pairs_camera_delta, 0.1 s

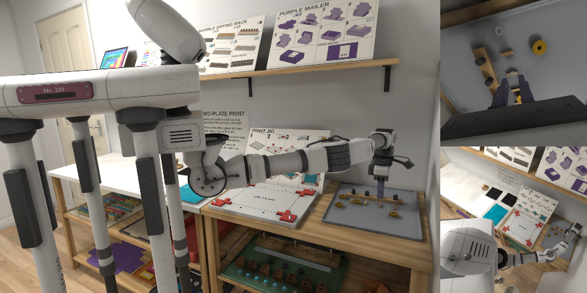R 620 184 1059, 7 97 22, -54 22 -81, 22. Base. Camera 1326, -7 -97 -23

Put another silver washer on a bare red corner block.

position x=+1 y=+6 z=+2 | base forward=+0 left=+0 turn_left=+0.0
